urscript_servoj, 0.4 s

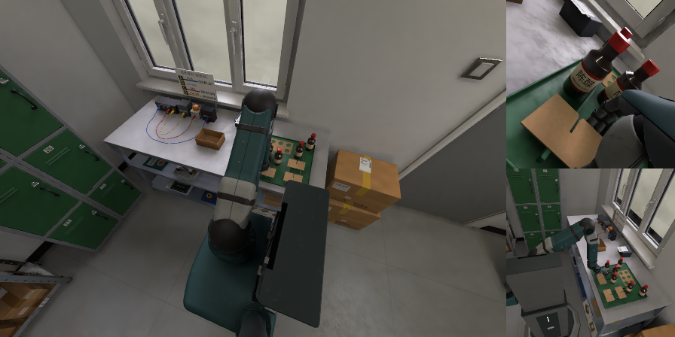R joints 87 52 122 -31 0, 99 -475 768, 0 0 -100, 5 -100 0, 65, tips 15 7 124, 21 87 125, 4 87 125. Torso joints 664. Base. Head -72 54. Camera -37 104 1606, 18 -55 -81, -95 -32 0
servoj([1.5199, 0.9128, 2.1294, -0.5438, 0.0009])
rq_move(82)
set_thumb([0.015, 0.007, 0.124])
set_index([0.021, 0.087, 0.125])
set_middle([0.004, 0.087, 0.125])
set_torso([0.664])
set_base([0.000, 0.000, 0.0000])
set_head([-1.2485, 0.9495])

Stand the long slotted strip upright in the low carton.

rq_move(125)
set_thumb([0.015, 0.012, 0.124])
set_index([0.021, 0.082, 0.125])
set_middle([0.004, 0.085, 0.124])
set_base([0.000, 0.000, 0.0004])
